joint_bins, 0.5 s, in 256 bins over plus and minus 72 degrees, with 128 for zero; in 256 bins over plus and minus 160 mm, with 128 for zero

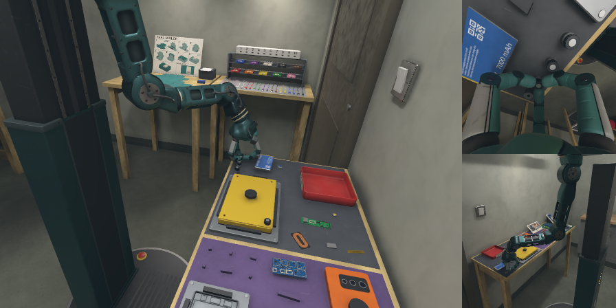R joints -49 3 86 -32 -63 -124, 356 235 851, 0 0 -100, -100 -2 0, 12, tips 0 -15 136, 12 7 137, -12 7 136. Torso joints 829. Base. Camera 463 -559 1305, -16 86 -48, 98 21 6

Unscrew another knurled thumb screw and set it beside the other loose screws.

128 128 128 128 128 128 45 128 122 129 134 132 128 122 132 128 128 128 128 128
